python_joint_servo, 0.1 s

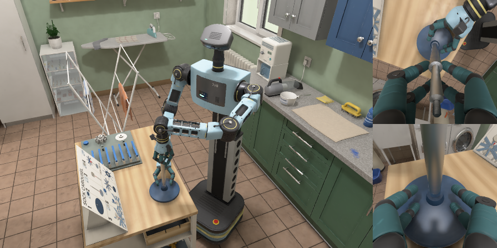R joints 7 18 -38 88 33 -23 74, 516 -11 45, 65 58 -49, 67 -74 0, 55, tips 19 -36 131, 19 36 131, -19 36 131, -19 -36 131. L joints 77 9 -75 68 73 -97 50, 533 20 233, 0 1 -100, -100 10 0, 15, tips 19 17 130, 19 -15 131, -19 -4 130, -19 5 130. Torso joints 853. Base. Camera 1239 735 1155, -64 -52 -57, -63 78 -1
right.servo_j([0.123, 0.317, -0.668, 1.535, 0.576, -0.402, 1.286])
right.gripper.move(0.055)
right.move_thumb(0.019, -0.036, 0.131)
right.move_index(0.019, 0.036, 0.131)
right.move_middle(-0.019, 0.036, 0.131)
right.move_ring(-0.019, -0.036, 0.131)
left.servo_j([1.345, 0.164, -1.308, 1.182, 1.277, -1.695, 0.872])
left.gripper.move(0.015)
left.move_thumb(0.019, 0.017, 0.130)
left.move_index(0.019, -0.015, 0.131)
left.move_middle(-0.019, -0.004, 0.130)
left.move_ring(-0.019, 0.005, 0.130)
torso.move(0.853)
base.move(0.000, 0.000, 0.000)

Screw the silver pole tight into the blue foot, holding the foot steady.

right.servo_j([0.130, 0.319, -0.673, 1.524, 0.590, -0.401, 1.284])
right.gripper.move(0.056)
right.move_index(0.019, 0.037, 0.131)
right.move_middle(-0.019, 0.038, 0.132)
right.move_ring(-0.019, -0.032, 0.131)
left.servo_j([1.396, 0.128, -1.365, 1.094, 1.331, -1.653, 0.194])
left.gripper.move(0.001)
left.move_thumb(0.019, -0.004, 0.120)
left.move_index(0.019, 0.018, 0.111)
left.move_middle(-0.019, 0.026, 0.108)
left.move_ring(-0.019, -0.024, 0.109)
torso.move(0.851)
